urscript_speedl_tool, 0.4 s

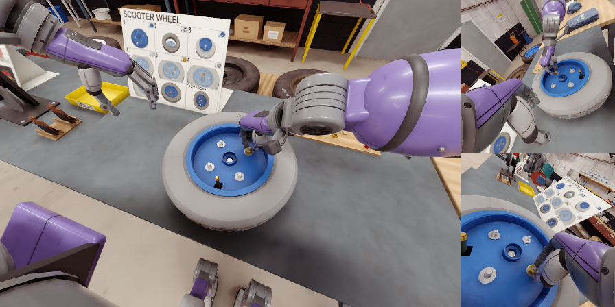R 53 337 262, 0 100 1, -59 -1 81, 0, tips 12 36 123, 18 57 125, 6 45 63, -11 43 55. L -214 214 279, 0 100 0, -93 0 -36, 60, tips 15 -9 124, 21 -85 125, 4 -84 125, -12 -85 122. Base. Head 19 55. Camera 411, 0 81 58, 100 0 0

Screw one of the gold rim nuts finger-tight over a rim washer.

speedl(in_tool([-0.002, 0.001, 0.000, -0.01, -0.01, 0.19]), a=5) # right
rq_move(255) # right
set_thumb([0.006, -0.002, 0.000]) # right
set_index([-0.002, 0.004, 0.002]) # right
set_middle([0.000, 0.000, 0.000]) # right
set_ring([0.000, 0.000, 0.000]) # right
speedl(in_tool([0.000, 0.000, 0.000, 0.00, 0.00, 0.00]), a=5) # left
rq_move(95) # left
set_thumb([0.000, 0.000, 0.000]) # left
set_index([0.000, 0.000, 0.000]) # left
set_middle([0.000, 0.000, 0.000]) # left
set_ring([0.000, 0.000, 0.000]) # left
set_base([0.000, 0.000, 0.000])
set_head([0.00, 0.00])
